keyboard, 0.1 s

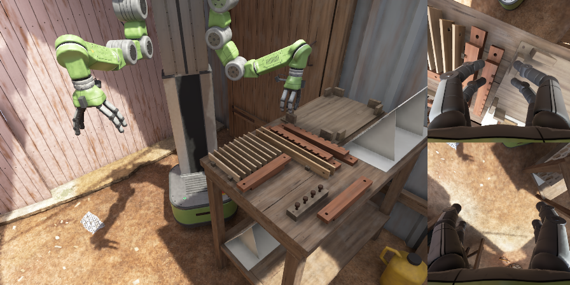R -414 456 747, 0 100 0, 100 0 0, 126, tips 18 -74 147, 18 74 147, -18 74 147, -18 -74 147. L 309 620 1087, -13 97 -19, 55 23 80, 49, tips 18 33 146, 18 -32 147, -18 -32 147, -18 32 147. Base. Camera 722, -4 59 81, 100 7 0

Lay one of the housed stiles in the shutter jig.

B -5 18 -2.0
